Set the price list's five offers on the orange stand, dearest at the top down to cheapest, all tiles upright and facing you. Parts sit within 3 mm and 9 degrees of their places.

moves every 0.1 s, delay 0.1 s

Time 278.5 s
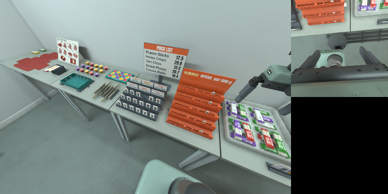C547 R597568298500600500591500459110e556524219

hold
B500505500
B500518500
B500530500
B500535500
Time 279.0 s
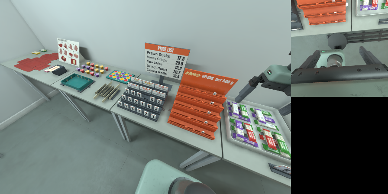C547 R597568298500600500591500459110e556524219

B500527500
B500512500
hold
hold
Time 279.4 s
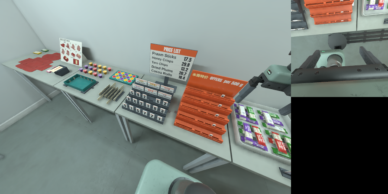C547 R597568298500600500591500459110e556524219

hold
hold
hold
hold
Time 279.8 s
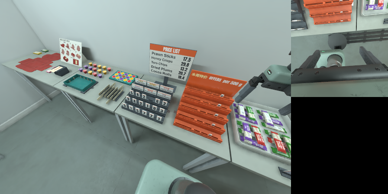C547 R597568298500600500591500459110e556524219

R499501501500500500460
R495505509500498500460
R489510518500495500460
R484516527500491499460
R480519533500489499463
